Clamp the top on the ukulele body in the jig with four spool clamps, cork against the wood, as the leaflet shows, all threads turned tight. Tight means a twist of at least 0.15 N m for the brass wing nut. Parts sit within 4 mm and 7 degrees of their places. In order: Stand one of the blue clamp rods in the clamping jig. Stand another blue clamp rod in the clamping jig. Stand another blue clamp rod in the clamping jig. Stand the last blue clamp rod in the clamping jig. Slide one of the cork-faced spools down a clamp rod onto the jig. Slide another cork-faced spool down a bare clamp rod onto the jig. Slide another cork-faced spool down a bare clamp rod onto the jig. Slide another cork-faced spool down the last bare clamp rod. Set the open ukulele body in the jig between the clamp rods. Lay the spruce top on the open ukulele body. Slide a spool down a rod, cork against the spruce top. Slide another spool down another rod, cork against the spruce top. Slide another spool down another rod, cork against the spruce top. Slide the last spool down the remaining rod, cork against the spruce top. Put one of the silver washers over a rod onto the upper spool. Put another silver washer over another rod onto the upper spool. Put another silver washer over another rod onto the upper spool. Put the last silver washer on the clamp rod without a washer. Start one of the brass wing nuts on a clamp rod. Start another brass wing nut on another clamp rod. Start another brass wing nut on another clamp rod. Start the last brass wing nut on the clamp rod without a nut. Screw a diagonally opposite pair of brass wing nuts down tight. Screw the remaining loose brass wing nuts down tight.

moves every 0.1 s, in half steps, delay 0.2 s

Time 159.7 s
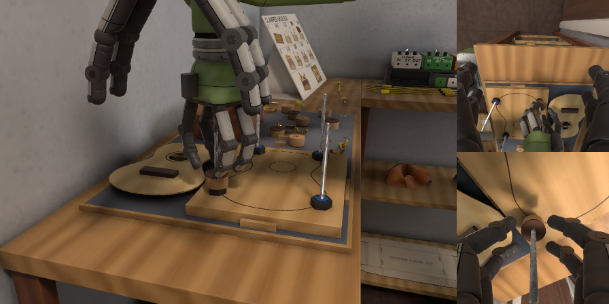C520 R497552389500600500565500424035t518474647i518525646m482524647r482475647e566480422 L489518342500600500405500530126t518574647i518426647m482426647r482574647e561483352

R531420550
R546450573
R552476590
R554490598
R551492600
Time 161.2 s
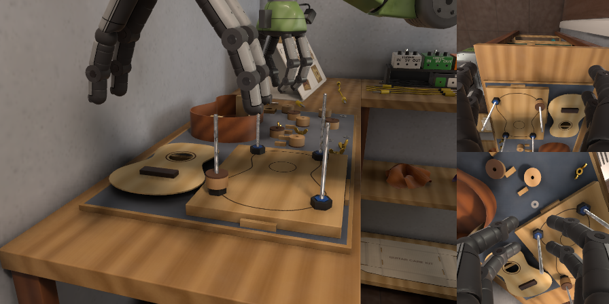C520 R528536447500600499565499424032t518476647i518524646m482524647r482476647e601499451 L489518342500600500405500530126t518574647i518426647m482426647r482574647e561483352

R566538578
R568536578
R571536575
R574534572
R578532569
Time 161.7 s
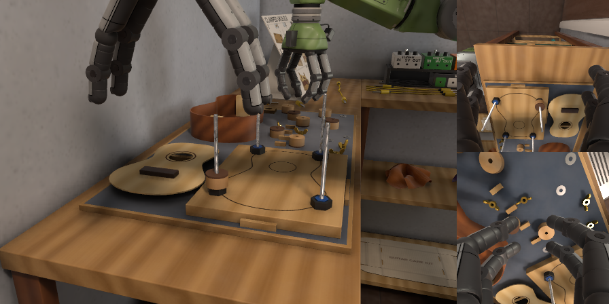C520 R545547471500600499565499424032t518476647i518524646m482524647r482476647e620506455 L489518342500600500405500530126t518574647i518426647m482426647r482574647e561483352

R578532562
R564536549
R548538535
R526524520
hold
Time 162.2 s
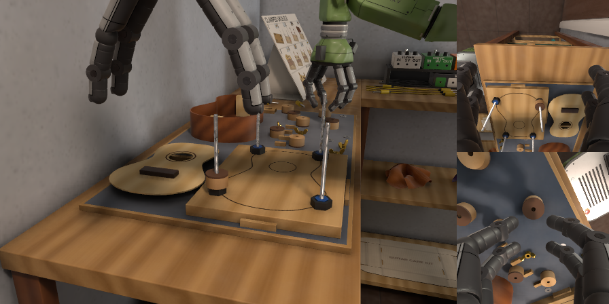C520 R563555485500600499565499424032t518476647i518524646m482524647r482476647e630508452 L489518342500600500405500530126t518574647i518426647m482426647r482574647e560483352

Re505472497
R502500499
hold
R502502499
R502514499
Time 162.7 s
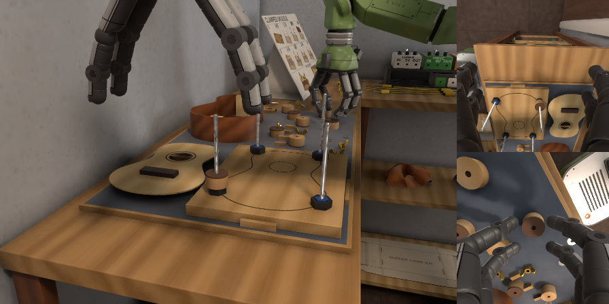C520 R566559488500600499565499424032t518476647i518524646m482524647r482476647e632508451 L489518342500600500405500530126t518574647i518426647m482426647r482574647e560483352

R501526498501500502500
R499530498
R500528500
R502518499
hold
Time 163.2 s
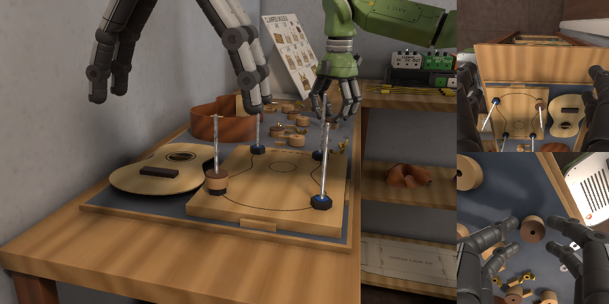C520 R566563488500600500565500424032t518476647i518524646m482524647r482476647e633509450 L489518342500600500405500530126t518574647i518426647m482426647r482574647e560483352

hold
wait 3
R501498498
hold
hold
hold
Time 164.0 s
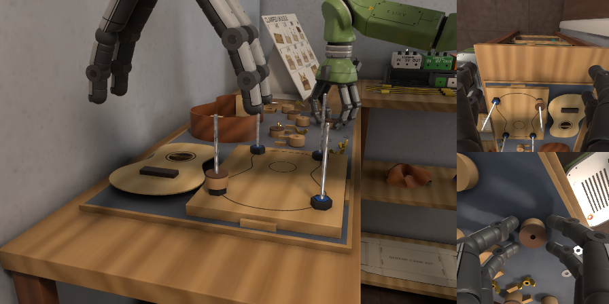C520 R566566487500600500565500424032t518476647i518524646m482524647r482476647e633509450 L489518342500600500405500530126t518574647i518426647m482426647r482574647e560483352

Rt500505500i500495500m500495500r500505500
hold
Rt500505500m500495500r500505500
Rt500505500i500495500m500495500r500505500
Rt500505500i500495500m500495500r500505500
Rt500505500m500495500r500505500
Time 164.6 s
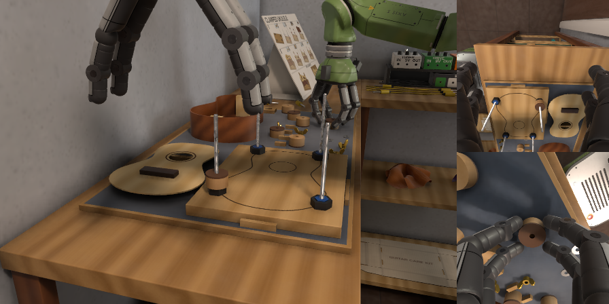C520 R566566487500600500565500424022t518481647i518520646m482520647r482480647e633509450 L489518342500600500405500530126t518574647i518426647m482426647r482574647e560483352

Rt500505500i500495500m500495500r500505500
Rt500505500i500495500m500495500r500505500
Rt500503500i500501500m500495500r500500499
Rt500503499i500496498m500495498r500505498
Rt500505497i500490496m500491496r500510496
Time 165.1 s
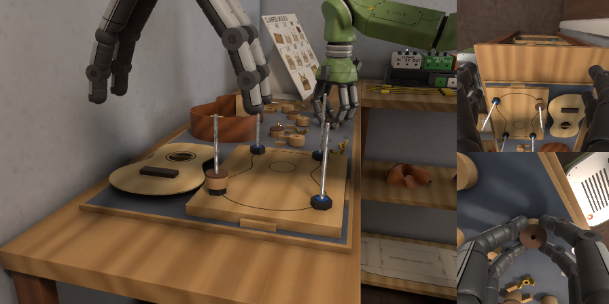C520 R566565487500600500565500424011t518488647i518515647m482514647r482486647e633509450 L489518342500600500405500530126t518574647i518426647m482426647r482574647e560483352

Rt500508496i500485494m500487494r500515494
R500488500i500487495
R499468496m500489495
R484456477r500512495
R462454448m500490496
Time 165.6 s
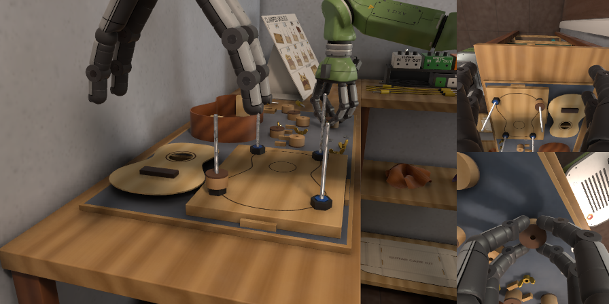C520 R565564487500600500565500424007t519490646i518512646m482511646r482488646e633509450 L489518342500600500405500530126t518574647i518426647m482426647r482574647e560483352

R446452427
R444452418
R446452413
R452450409
R458448408
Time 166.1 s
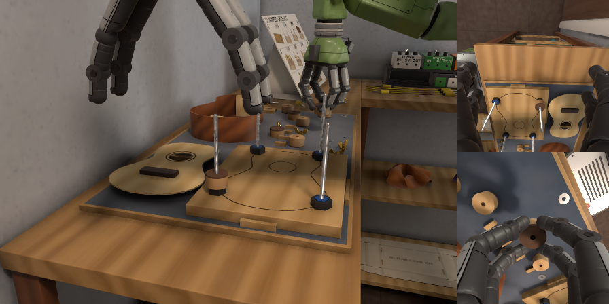C520 R554552471500600500565501424007t519490646i518512646m482511646r482488646e628507452 L489518342500600500405500530126t518574647i518426647m482426647r482574647e560484352

R463448406
R469448403
R475448403
R477446403
R481446402
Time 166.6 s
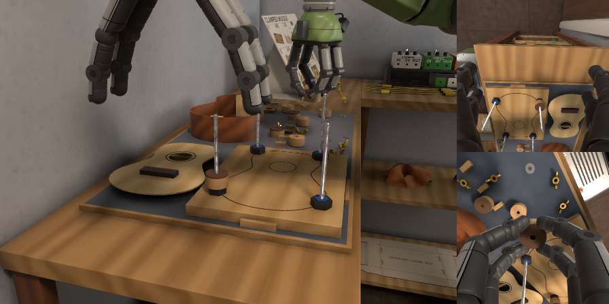C520 R543538446500600501565501424007t519490646i518512646m482511646r482488646e617502452 L489518342500600500405500530126t518574647i518426647m482426647r482574647e561483352

R484452399
R488466396
R488480391
R490488389
R490492389
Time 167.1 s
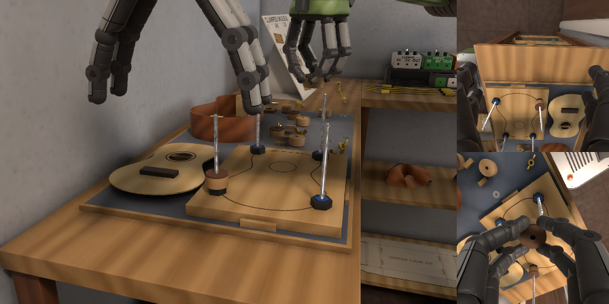C520 R538527419500600501565501424007t519490646i518512646m482511646r482488646e607493444 L489518342500600500405500530126t518574647i518426647m482426647r482574647e561483352

R488492389
R486492388498500501500
R484492390
R483496401
R482500416498500501500
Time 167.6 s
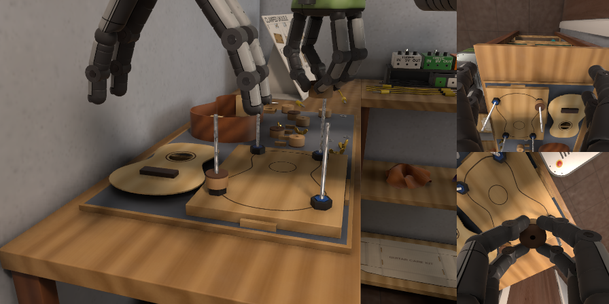C520 R534525389500600501565501424007t519490646i518512646m482511646r482488646e595490430 L489518342500600500405500530126t518574647i518426647m482426647r482574647e561484352

R487502443
R495500474
hold
Rt499507497i501489496m501491496r501512495
Ri501489496m501491496r501512495
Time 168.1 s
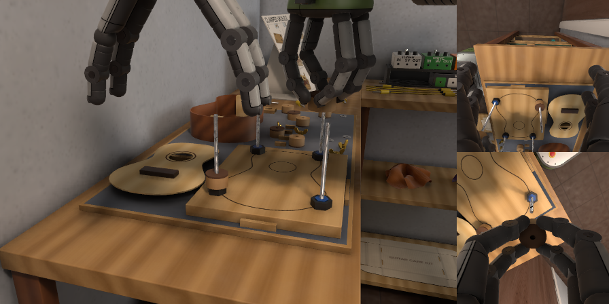C520 R530525373501600501564500424007t519490646i518512646m482511646r482488646e587488418 L489518342500600500405500530126t518574647i518426647m482426647r482574647e561483353

Ri501489495m501491496r501512495
Ri501489495m501491496r501512495
R501500502i501489495m501491496r501512495
R501500504i501490496m501491496r501512495
Ri502490496m502491496r502512495
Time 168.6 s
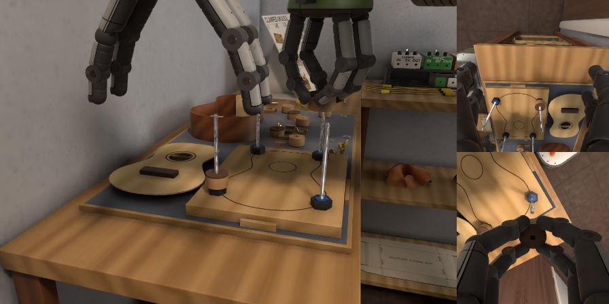C520 R530525373500600500565500424006t519490646i518512646m482511646r482488646e587488418 L489518342500600500405500530126t518574647i518426647m482426647r482574647e561483352

Ri502490496m502491496r502512495
Ri502489496m502491496r502512495
R505500503t498507497i502489496m502491497r502512496
R515508511i502489496m502491497r502512496
R523518517i502489495m502491496r502512495
R520522515i502489496m502490496r502511495e520516515
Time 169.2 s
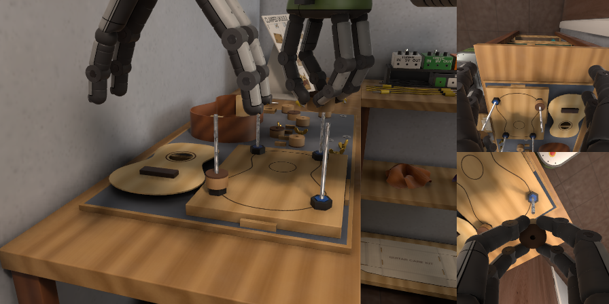C520 R530526374500600500564500424006t519490646i518512646m482511646r482488646e587489419 L489518342500600500405500530126t518574647i518426647m482426647r482574647e561483353

R513518509i502489496m502489496r502511495e513508509
R505510505i502489496m502490496r502511496e505502503
Ri502489496m502490496r502511496e502500501
R502500501i502489495m502489495r502511495
Ri502489495m502489496r502511495
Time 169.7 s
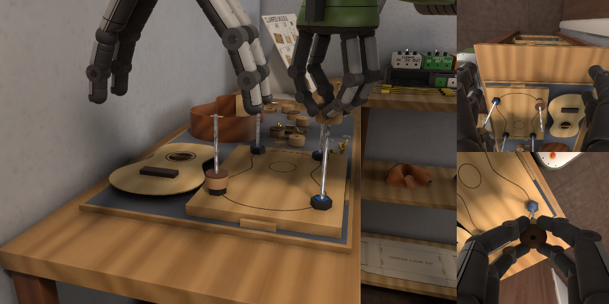C520 R534530376500600500565500424007t518490646i518512646m482512646r482489646e591492422 L489518342500600500405500530126t518574647i518426647m482426647r482574647e561483353

Ri502489495m502490496r502511495
R502498501499500502500i502489496m502490496r502511495
Ri502489496m502490496r502511495
Ri502489496m502490496r502511496
R502502501i502489496m502490496r502511496
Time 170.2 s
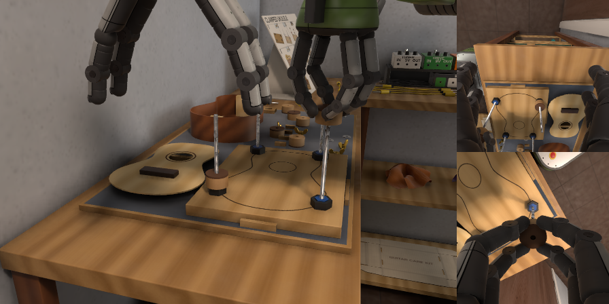C520 R533530376500600500564500424007t518490646i518512646m482511646r482488646e591492422 L489518342500600500405500530126t518574647i518426647m482426647r482574647e561483353

R502508501i502489496m502490496r502511496
R502508501i502489495m502490496r502511495
Ri502489495m502490496r502511495
Ri502489495m502490496r502511495
Ri502489496m502490496r502511496
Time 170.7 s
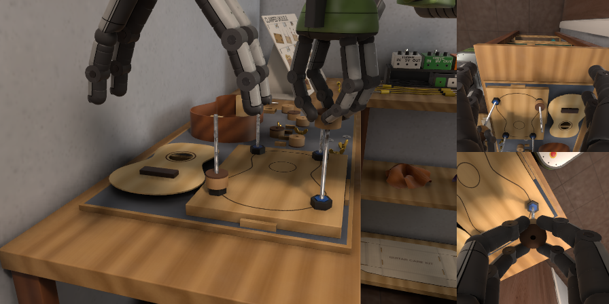C520 R533532376499600500565500424007t518490646i518512646m482511646r482488646e592493422 L489518342500600500405500530126t518574647i518426647m482426647r482574647e561483352

Ri502489496m502490496r502511496
Ri502489496m502490496r502511495
R502502501i502489496m502490496r502511495
R502524501i502489495m502490496r502511495e500520500
R502548501i502489495m502490496r502511495
R502566501i502489495m502490496r502511495
R502566499i502489496m502490496r502511496
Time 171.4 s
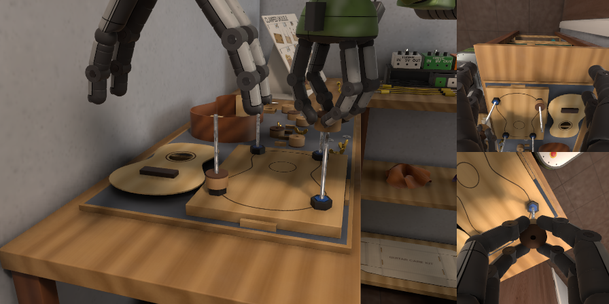C520 R533534376499600500564500424007t518490646i518512646m482511646r482489646e592495422 L489518342500600500405500530126t518574647i518426647m482426647r482574647e561483352

R504572501i502489496m502490496r502511496
R502570501i502489496m502490496r502511496
R502558501i502489496m502490496r502511495
R502540501i502489496m502490496r502511495
R502520501i502489495m502490496r502511495
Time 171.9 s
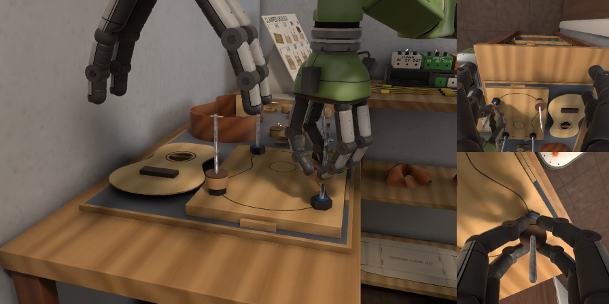C520 R533553376500600500565500424007t518490646i518512646m482511646r482488646e594501424 L489518342500600500405500530126t518574647i518426647m482426647r482574647e561483352

Ri502489495m502490496r502511495
Ri502489495m502490496r502511495
Ri502489496m502490496r502511496
Ri502489496m502490496r502511496
Ri502489496m502490496r502511496
Ri502489495m502490496r502511495
Ri502489495m502490496r502511495
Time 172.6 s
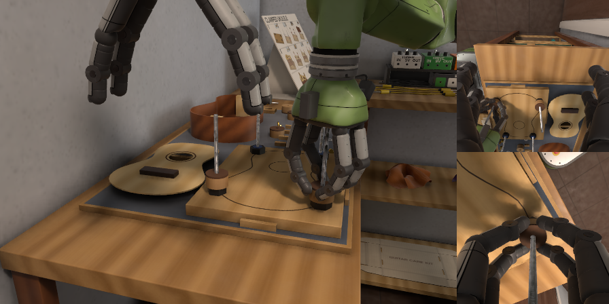C520 R533558376499600500565500424007t518490646i518512646m482511646r482488646e594503424 L489518342500600500405500530126t518574647i518426647m482426647r482574647e561483352

Ri502489495m502490496r502511495
Ri502489496m502490496r502511495
Ri502489496m502490496r502511495
Ri502489496m502490496r502511496
Rt499504499i501494498m501495498r501506498
R502498499500502500500t500499500i500499500m500499500r500500501
Ri500501500m500501500r500499500
Rt500498500i500502500m500502500r500499500
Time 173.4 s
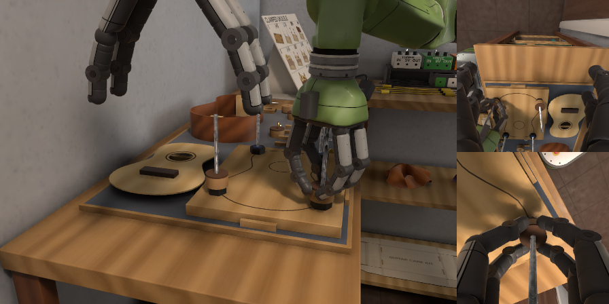C520 R533558376499600500565500424007t518489646i518512646m482512646r482488646e594503424 L489518342500600500405500530126t518574647i518426647m482426647r482574647e561483352

R502498501500498500500t500498500i500502500m500502500r500498499
R502496501t500498499i500503499m500503499r500498499
R502480501t500491500i500510500m500509500r500491500
R502456501t500488500i500510500m500511500r500490500
R502430501t500491501i500507501m500508501
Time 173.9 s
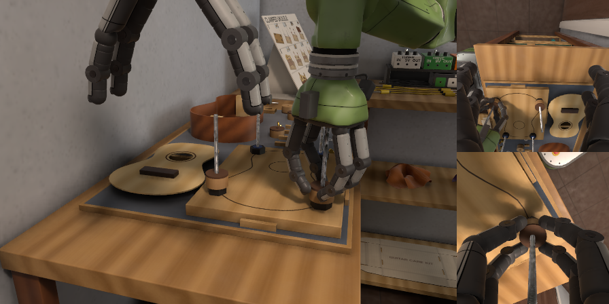C520 R533558376500600500564500424014t519486646i518516646m482515646r482485646e594502424 L489518342500600500405500530126t518574647i518426647m482426647r482574647e561483352

R503408503t500497500r500496500
R504400514500504500500
R502406531500508500500
R500430556500514500500
R499464585502520499500
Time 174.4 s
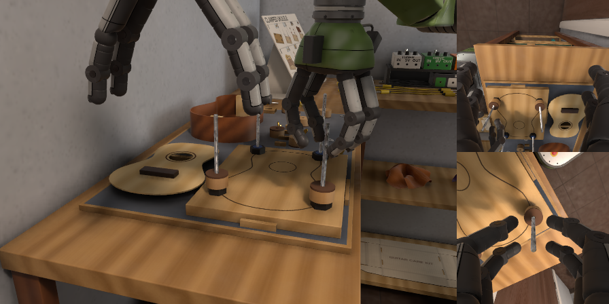C520 R533539377499600499564500423032t519476646i518524647m482524647r482476646e593498423 L489518342500600500405500530126t518574647i518426647m482426647r482574647e561483352

R498492604501524498500
R497504610501524498500
R497508610502524499500
R497510608502524499500
R497510608502524499500
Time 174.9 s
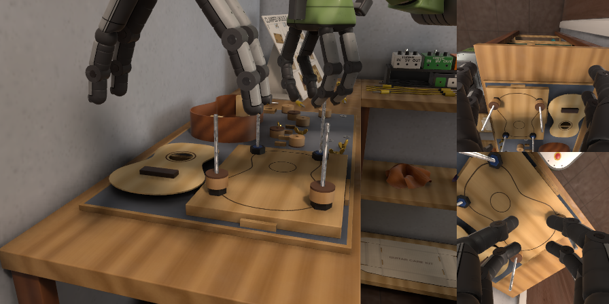C520 R533530398499600499549500413032t519476646i518524647m482524647r482476646e596497434 L489518342500600500405500530126t518574647i518426647m482426647r482574647e561483352

R497510608502524499500
R498516606502524499500
R497528602502524499500
R497538600500524500500
R498544596500524500500
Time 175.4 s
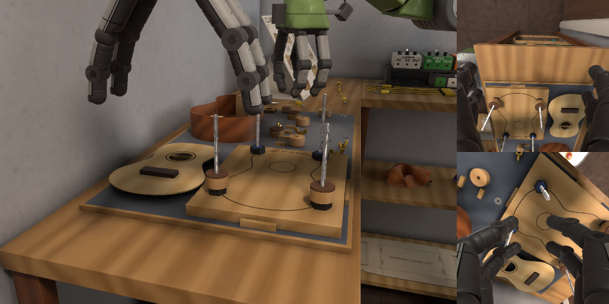C520 R532533426499600499529500404032t519476646i518524647m482524647r482476646e602500445 L489518342500600500405500530126t518574647i518426647m482426647r482574647e561483352

R498548596502524499500
R497550594502524499500
R498550596500524500500
R498548596501522502500
R499548583502520501500
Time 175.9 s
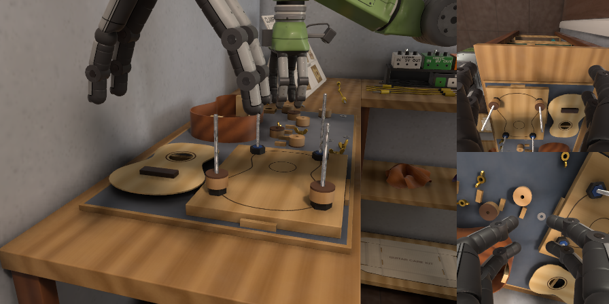C520 R530545452500600499508499400032t519476646i518524647m482524647r482476646e604507452 L489518342500600500405500530126t518574647i518426647m482426647r482574647e561483352

R500550562502516499500
R500540539
R502518516501504502500
hold
hold
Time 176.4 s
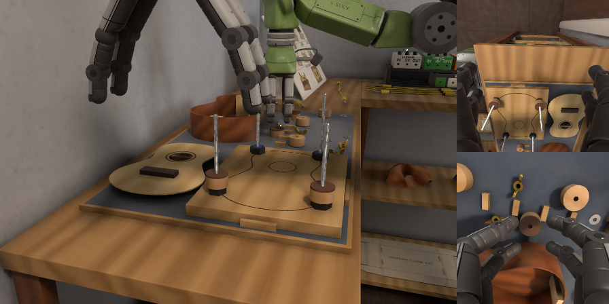C520 R530558471501600499492499400032t519476646i518524647m482524647r482476646e604510457 L489518342500600500405500530126t518574647i518426647m482426647r482574647e561483352

R502498499
R500508500
R500522500502498499500
R502530499
R502530499
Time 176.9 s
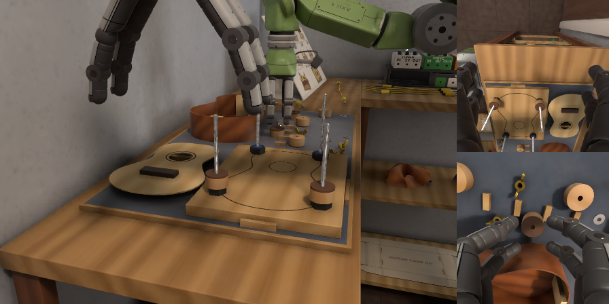C520 R530559471499600499491499400032t519476646i518524647m482524647r482476646e605511457 L489518342500600500405500530126t518574647i518426647m482426647r482574647e561483352

R502522501
R502510501
hold
hold
hold
